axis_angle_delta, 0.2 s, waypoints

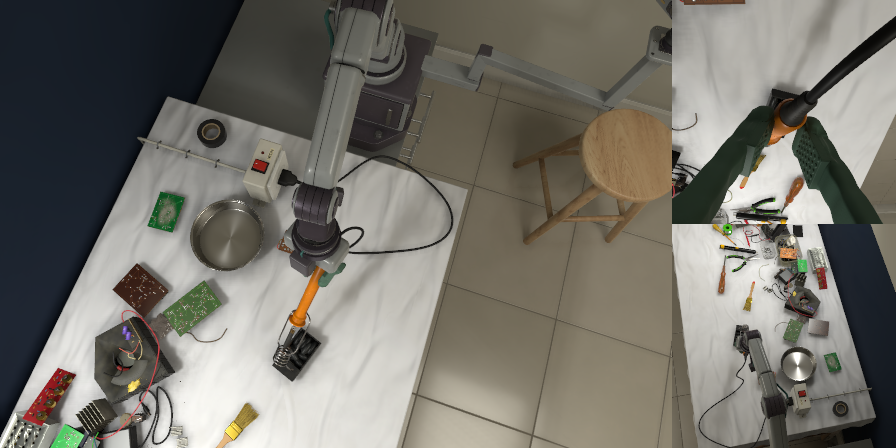R 497 42 937, 22 5 -97, 25 96 11, 16. Camera 612 112 1692, -26 -9 -96, -32 95 0

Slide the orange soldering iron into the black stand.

position: 3.2 -0.5 -3.1; rotation: -0.19 -0.98 0.02 1.8; gripper: 0.0
